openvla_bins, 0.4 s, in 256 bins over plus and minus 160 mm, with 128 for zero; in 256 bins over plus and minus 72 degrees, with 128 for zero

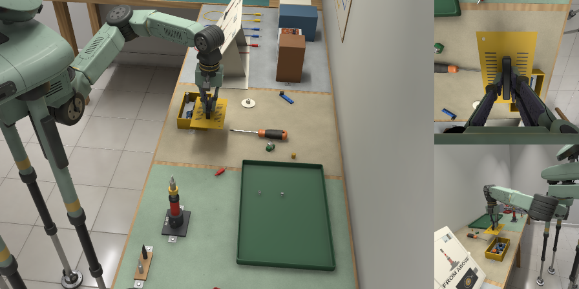R -26 -130 1482, -1 74 68, -99 -9 8, 14. Base. Camera 1038, 0 -74 -67

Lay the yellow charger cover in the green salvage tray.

166 183 68 128 128 128 0 128 128 128
